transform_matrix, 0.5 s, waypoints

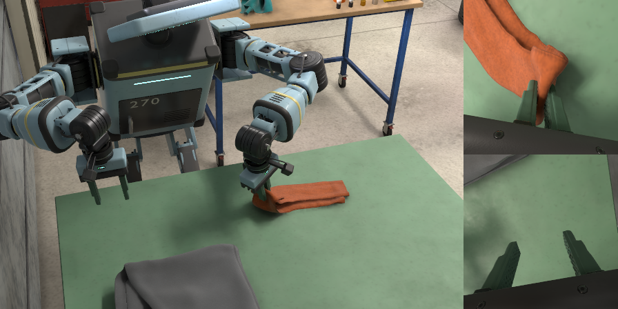R 573 -216 174, 2 11 -99, -15 -98 -11, 58. L 552 190 62, -13 22 -97, 52 -82 -26, 11. Base. Camera 1702 -267 1091, -77 24 -59, 30 95 0
right matrix: 0.989 -0.148 0.023 0.573 -0.150 -0.983 0.106 -0.216 0.007 -0.109 -0.994 0.174; gripper: 0.058
left matrix: 0.847 0.516 -0.130 0.552 0.532 -0.817 0.224 0.190 0.009 -0.259 -0.966 0.062; gripper: 0.011
base: 0.000 0.000 0.000

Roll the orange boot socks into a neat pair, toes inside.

right matrix: 0.989 -0.149 0.023 0.573 -0.150 -0.983 0.107 -0.216 0.007 -0.109 -0.994 0.174
left matrix: 0.847 0.505 -0.166 0.562 0.532 -0.802 0.274 0.178 0.005 -0.320 -0.947 0.069; gripper: 0.007
